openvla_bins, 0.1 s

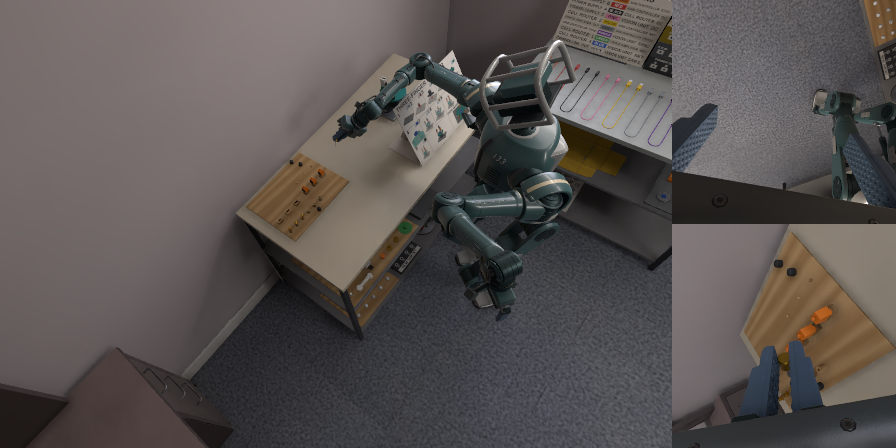R 5 -352 1746, -62 36 70, 77 11 62, 11. L 428 203 1176, 15 50 85, -21 -83 52, 110. Base. Camera 1548, -15 -50 -85

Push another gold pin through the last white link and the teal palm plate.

137 115 131 116 143 145 16 128 128 128 128 128 128 255 128 128 128
